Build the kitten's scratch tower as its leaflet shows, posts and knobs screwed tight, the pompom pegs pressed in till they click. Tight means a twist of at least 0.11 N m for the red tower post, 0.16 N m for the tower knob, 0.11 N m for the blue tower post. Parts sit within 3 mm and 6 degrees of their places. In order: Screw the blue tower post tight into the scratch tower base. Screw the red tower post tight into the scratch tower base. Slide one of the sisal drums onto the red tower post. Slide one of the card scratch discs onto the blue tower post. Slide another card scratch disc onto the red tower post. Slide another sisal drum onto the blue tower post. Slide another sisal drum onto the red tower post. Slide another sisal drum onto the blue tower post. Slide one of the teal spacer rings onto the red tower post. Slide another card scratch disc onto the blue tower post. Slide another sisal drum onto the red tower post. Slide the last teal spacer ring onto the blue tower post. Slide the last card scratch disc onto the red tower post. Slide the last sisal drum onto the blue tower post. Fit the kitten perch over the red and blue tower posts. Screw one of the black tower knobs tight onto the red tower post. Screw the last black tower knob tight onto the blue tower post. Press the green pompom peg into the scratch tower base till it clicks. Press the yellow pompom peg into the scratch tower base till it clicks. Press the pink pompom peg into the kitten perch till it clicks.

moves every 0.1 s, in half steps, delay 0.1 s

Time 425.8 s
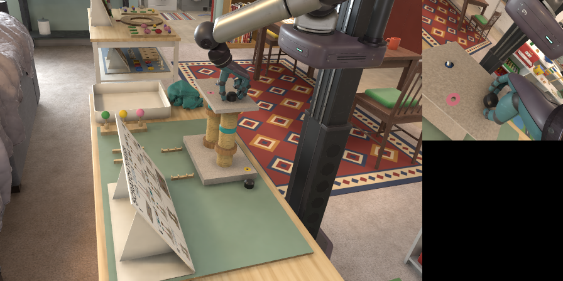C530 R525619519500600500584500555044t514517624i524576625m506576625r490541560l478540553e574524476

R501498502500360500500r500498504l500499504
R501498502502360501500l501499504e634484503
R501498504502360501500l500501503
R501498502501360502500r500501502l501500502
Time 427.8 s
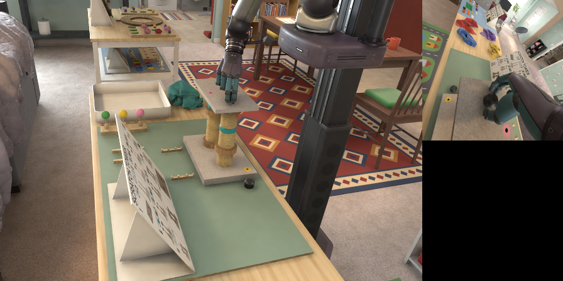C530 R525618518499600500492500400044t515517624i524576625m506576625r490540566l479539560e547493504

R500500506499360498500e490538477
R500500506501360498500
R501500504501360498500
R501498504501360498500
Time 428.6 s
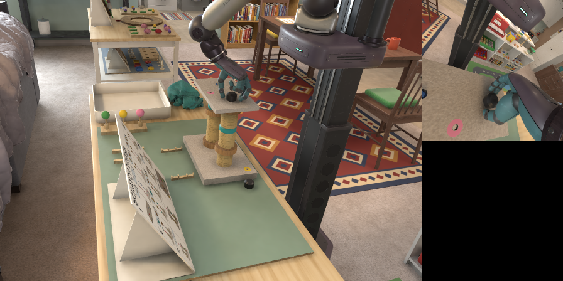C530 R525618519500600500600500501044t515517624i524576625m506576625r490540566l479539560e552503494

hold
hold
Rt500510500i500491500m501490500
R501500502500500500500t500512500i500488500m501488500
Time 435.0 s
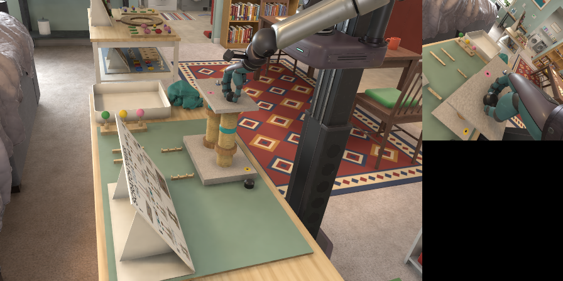C530 R525619518499600500457500590028t516525624i523568625m506568625r490543556l478542551e612518478

R503498505501576498500t502529490i498486496m500487495
R503498505501576498500t502531489i498485496
R501498504499578498500
R503498505499578498500
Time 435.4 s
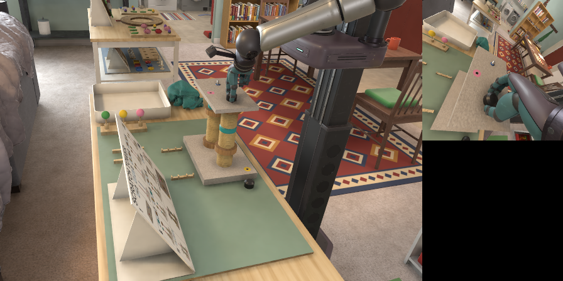C530 R525619518499600501501499600027t516525624i524568625m506567625r490543556l478542551e605524475

R503498505498576499500e427514493
R503498505500576500500
R503498505500576500500
R503498505499576498500
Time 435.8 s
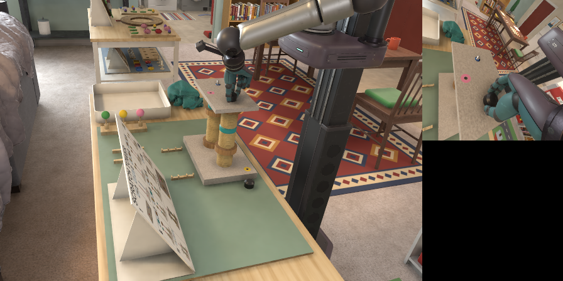C530 R525619518499600501545500589027t515525624i524568625m506567625r490543556l478542551e593527474

R503498505499576498500
R503498505498576499500e427500510
R503498503498576499500
R503498503498568499500
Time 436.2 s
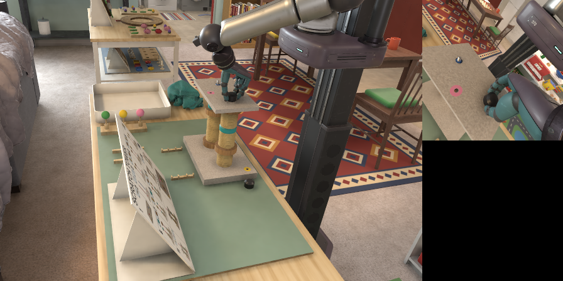C530 R524619519500600501580499560027t515525624i524567625m506568625r490543556l478542551e580527475

R503498503498544499500
hold
hold
hold
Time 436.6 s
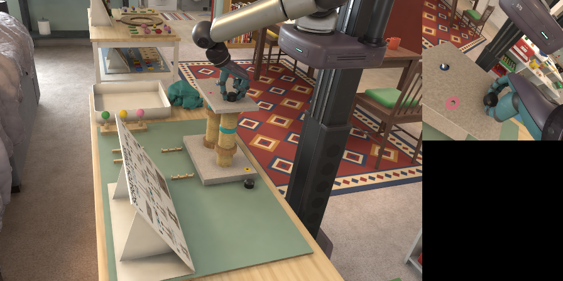C530 R525619519500600501592500539027t515525624i524567625m506568625r490543556l478542551e573526476

Rt503527491i498488496m500489496
Rt501512498i499495499m500495499
Rt500499500i500501500m500501500
Rt500497500i500503500m500503500
Rt500496500i500505500m500505500
Rt500492499i500510500m500510500r500499504l500499503
Rt500492499i500507500m500507500
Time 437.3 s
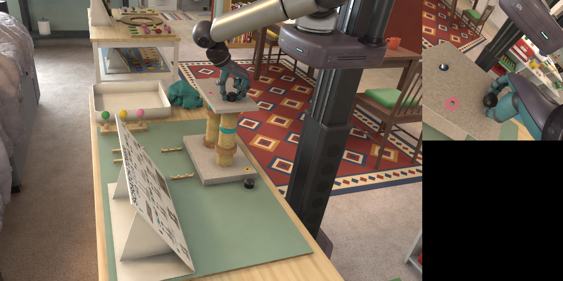C530 R525618519500600501592500539034t515521625i524571625m506570625r490543556l478542551e572526476

Rt500496500r500498507l501498506
Rl500499504
Rt500502500r499500503l500500503
Rr500500502l500500502
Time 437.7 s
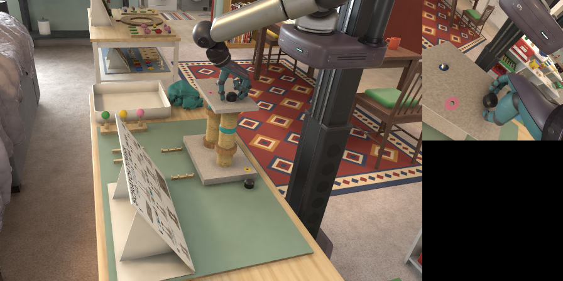C530 R525618519500600500592500539048t515515624i524577625m506577625r490541562l478540556e572526476

R501498502500492500500t500502500i500499500r500499503l501499503
R501498502500458500500t501506500i500497500m500497500r500499502l501499501e540506490
R501498502500416500500t501500500i500499500m501500500r500499502l501500501
R501500502500386500500t500499500m501499500e608506483
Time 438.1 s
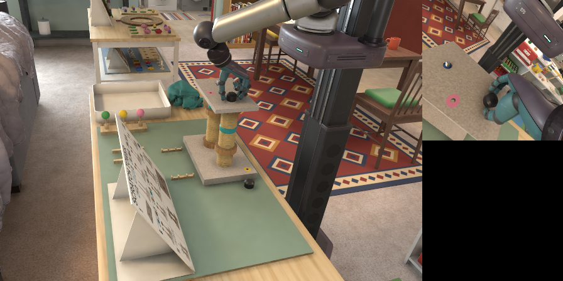C530 R525618519500600500587500550042t515519624i524576625m506576625r490540565l479539559e574526476

R501498502500374500500t500498500l500500501
R499498502500370500500
R499498502500370500500e627486507
R501498502500370500500
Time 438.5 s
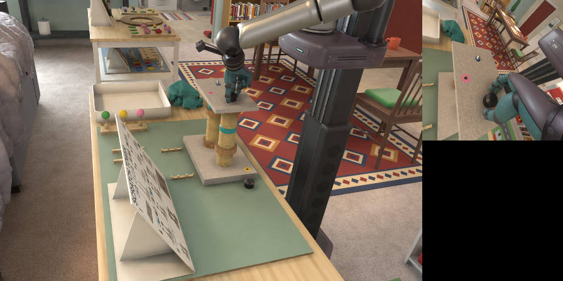C530 R525618519500600500531500595044t515517624i524576625m507576625r490540566l479539560e592526474

R501498502501370502500
R501498502501370502500
R501498502501378502500
R501496502501414502500
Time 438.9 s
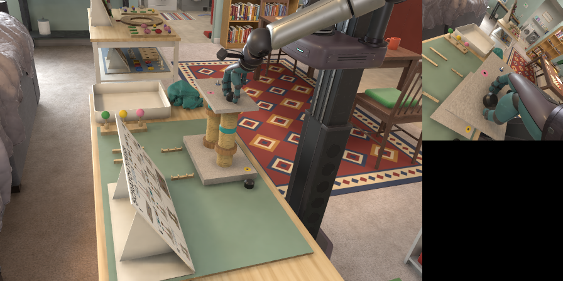C530 R524619519500600500456500590044t515517624i524576625m507576625r490540566l479539560e610520477

R501496502499454502500
hold
Rt500506500i500494500m500494500
Rt500502500i500499500m500499500
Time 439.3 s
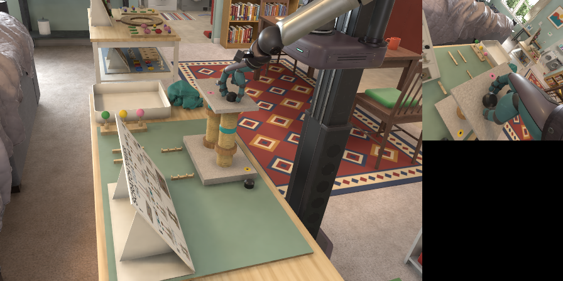C530 R525618519500600500432500573044t515517624i524576625m507576625r490540566l479539560e611511481

Rt500508499i500496499m499497499r500501498l500500499
Rt500504500i500495500m500495500r500501500l501500500
Ri500496500m500496500
Rt500497500i500496500m500496500r500500501
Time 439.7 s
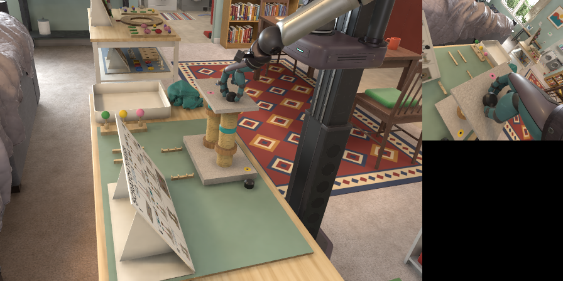C530 R525618518500600500432500573033t515523624i524570625m506570625r490540566l479539559e611511481

Ri500495500m500501500
hold
Rt500506500i500499500m500498500r500500499
R501500502t500512499i499497499m500494499r500500497l500500498
Rt501516497i499495498m500492498l500500497
Rt501512497m500495498r500500497
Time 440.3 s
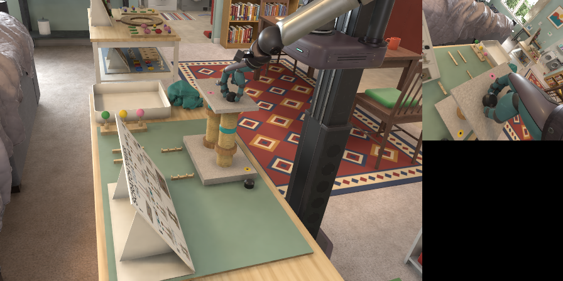C530 R525618519500600500432500573031t515523624i524568626m506569625r490540565l479539559e611511481

Ri499494498r500500497l501500497
Rr500500497
Rr500500497l501501498
Rr500500497l500500498
hold
Rt500511498r500501497l500500498
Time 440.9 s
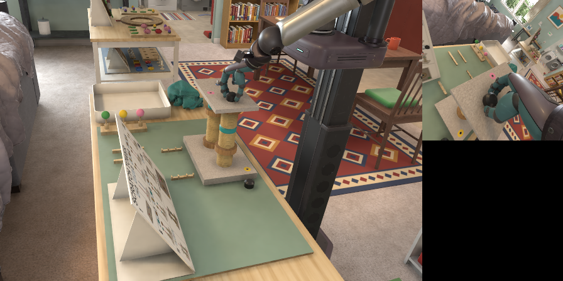C530 R525618519500600500432500573029t515523624i524568625m507568625r491540560l479540554e611511481

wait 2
Rt501517495i499492498m499492497r499501499l500501499
Rt501520495i499491498m499491497
Rt501521495i499489498m499490497r499501499
Rr500501499l500501499
R501500504500512500500t501521494
R501500504500536500500r500501499
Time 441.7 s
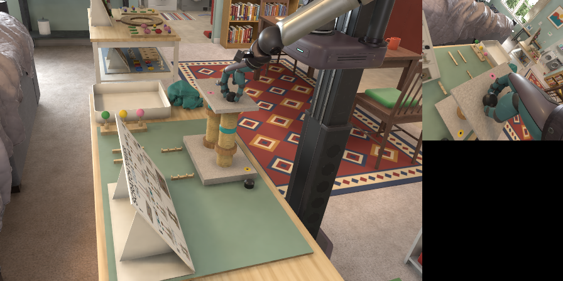C530 R525618519500600500432500573028t515524624i524567625m506567625r490542556l478541551e611511481

R499500502500556500500
R501500502500568500500t502524493i498489497m500489496
R501500504500572500500t504527491i498487496m500487495e481554478
R501500504501572498500t505530490i497486495m500486494
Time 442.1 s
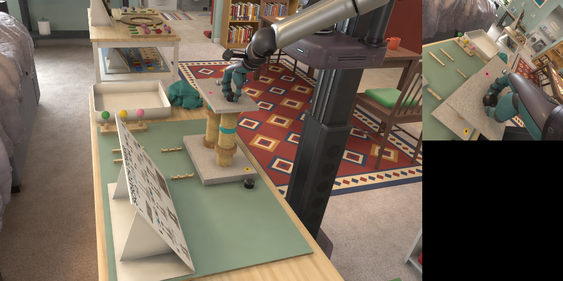C530 R525618518499600500458500591028t513525624i524567625m506568625r490543556l478542551e612518478

R501500504501572498500t506526492i497487496m500487495
R501500504501572498500t509529490i497487495m500486494
R501500504500564500500t512529490i497487496
R501498502500486500500t514529490
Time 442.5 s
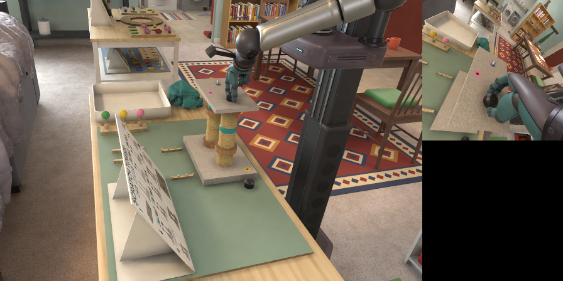C530 R524618519499600501499499600026t507525623i525565625m507567625r490543556l478542551e605525475

Rt516529490m499485494
hold
hold
hold
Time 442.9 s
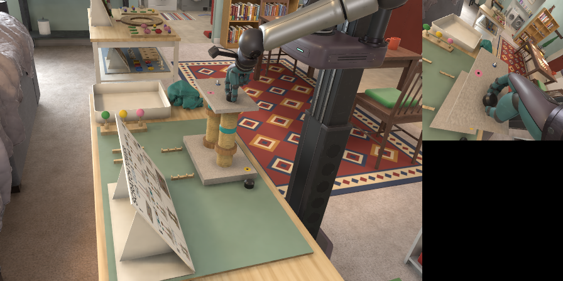C530 R525618519499600501488499599027t513525624i525566625m506567625r490543556l478542551e606523476

Rt507520495i497490497m499491497
R501500504500500500500t502505499i499498499m500498499
Rt500498500i500502500m500501500
Rt501497500i501504500m501504500
Rt501494500i500507500m500507500r500500501l500500501
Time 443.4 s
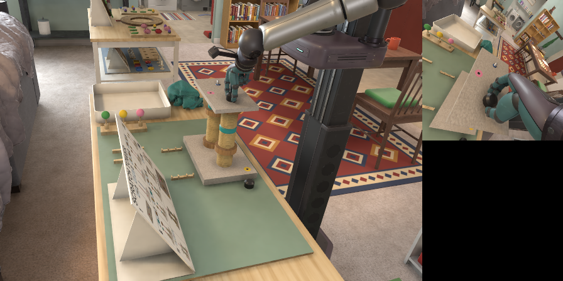C530 R524618519500600501487499599031t512523624i525568625m506568625r490543556l478542551e606523476

Rt502492500i500510500m500510500r500500503l500500503
Rt502493500i499507500m500506500r500499504l500499503
Rt502497500r500498507l501498505
Rt501500500r500499504l500499503
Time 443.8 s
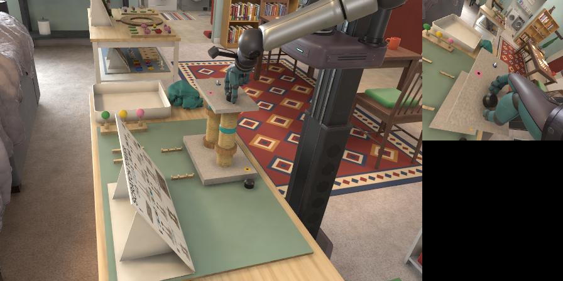C530 R524618519500600501487499599047t514515624i525577625m506577625r490542559l478541554e606523476

Rr500501503l500500503
Rr500500502l500500502
R499496502500492500500
R499490502498454499500e536480512
R501482502498410499500r500500502l500500501e557446528
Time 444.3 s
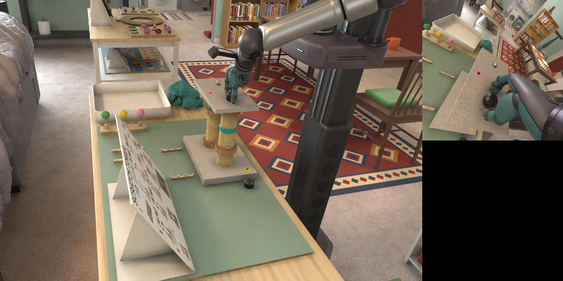C530 R524618519500600501487499599047t514516624i524577625m506577625r490541564l478540558e606523476

R503478503498378501500r500500502e547406541
R505476503499370502500r500499501e498362555
R502476507501372502500l501499501
R500478506502374501500
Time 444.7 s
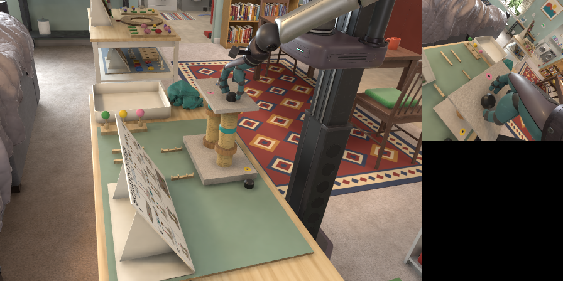C530 R525615519500600499433501574047t514516624i524577625m506577625r490541566l478540559e612510481

R497478503501376502500e314336616
R497476497498378501500e314376622
R500474494496380501500e339418616
R506476493496382501500e363444609
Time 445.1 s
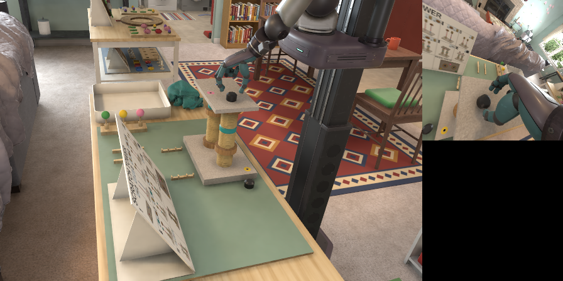C530 R524612520500600502401500511047t514516624i524577625m506577625r490540566l479539560e584482499

R507478496496386499500e384462602
R506482500496408499500e416476583
R503488503496444499500
hold
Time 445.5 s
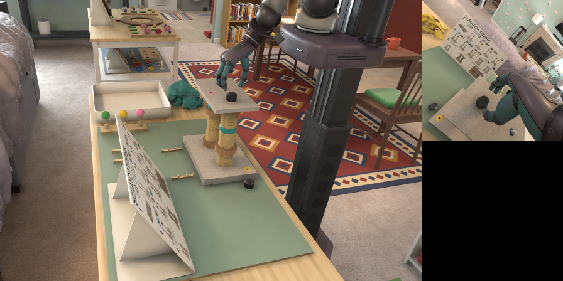C530 R524608519499600501415500447047t514516624i524578625m506577625r490540566l479539560e564474515

hold
hold
hold
Re506504491
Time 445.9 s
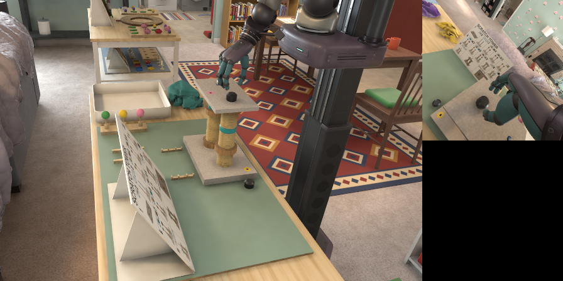C530 R524608519500600499421499439047t514516624i524578625m506577625r490540566l479539560e561473518

Re518512470
Re531522446
Re536532433
Re540538428
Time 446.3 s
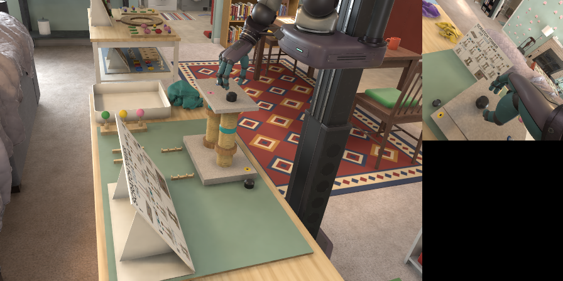C530 R524608519500600499421499439047t514516624i524578625m506577625r490540566l479539560e564475514

Re542544426
Re545550425
Re547558424
Re549566424
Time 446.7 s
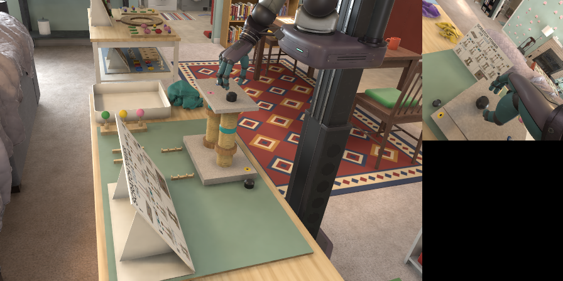C530 R524608519500600499421500439047t514516624i524578625m506577625r490540566l479539560e571482502

Re551574425
Re550580428
R508500494500514500500e570556448
R517500484500530500500e589520476
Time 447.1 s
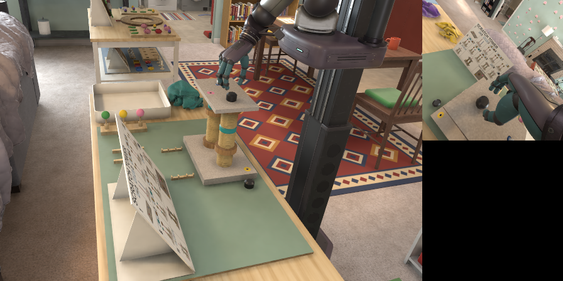C530 R524608519500600499421500439047t514516624i524578625m506577625r490540566l479539560e579494489

R530502473500552500500e623484506
R538504465500568500500
R546506460500578500500
R549506457500582500500
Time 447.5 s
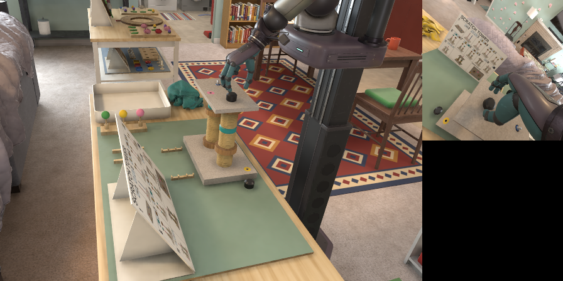C530 R529609513500600499406500466047t514516624i524578625m506577625r490540566l479539560e597494487

R549506457500584500500
R549506455500584500500
R547508455500584500500
R547512457501582498500
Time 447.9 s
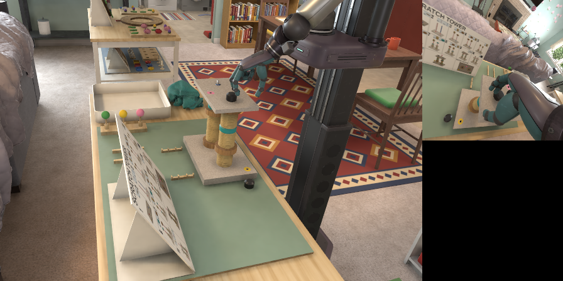C530 R537610506499600499401500515047t514516624i524578625m506577625r490540566l479539560e616488496

R544520460502582499500e520520493
R541530463502580499500e500532475
R531558469501562498500e491554454
R523590477501536498500
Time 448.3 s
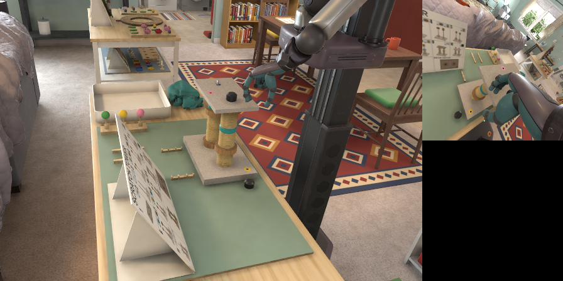C530 R544613499499600500419499559047t514516624i524578625m506577625r490540566l479539560e622491496

R513618489501516498500
R507628496501504498500
R501630502
R500632508m499503501
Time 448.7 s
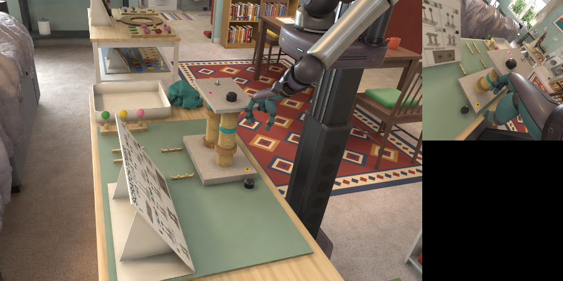C530 R547633495499600500426499567046t514516624i524578625m507575625r490540566l479539560e620507485

R497634510
R499632504
R499630502
R499626502
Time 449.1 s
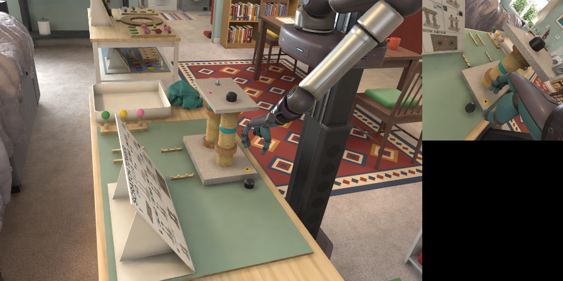C530 R546656496500600500426500567047t514516624i524578625m506578625r490540566l479539560e617528477

R501604502
R501576502
R501546502
R499526502
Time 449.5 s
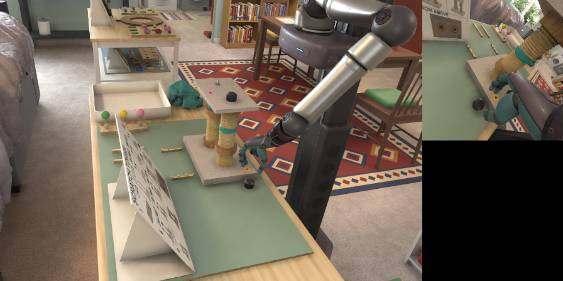C530 R547673496500600500426500567047t514516624i524578625m506578625r490540566l479539560e615546475

R499514502
hold
hold
hold
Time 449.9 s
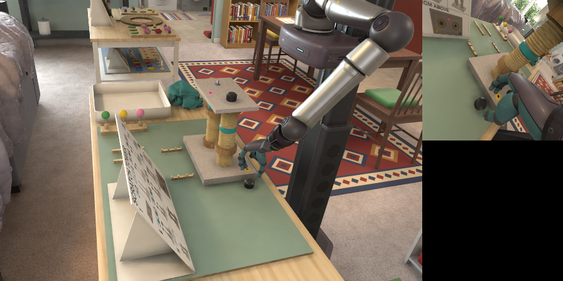C530 R547676496500600500426500567047t514516624i524578625m506578625r490540566l479539560e615549475

hold
hold
hold
R498498499
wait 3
R499520502
R499540502
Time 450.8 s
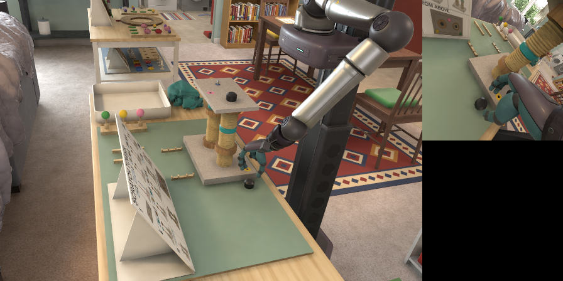C530 R546676496500600500426500567047t514516624i524578625m506578625r490540566l479539560e615549475

R499556504
R499558504t501505500i500495500m500495500
R499554504
R501546504m500497501
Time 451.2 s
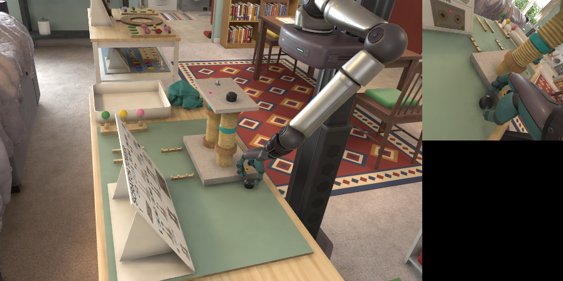C530 R546684496499600500426500567040t515518624i524575625m506571623r490540566l479539560e614556476

R503536505t500504500i500495500m500499502
R505530505m500507503
Rt500498500i500496500
Ri500496500
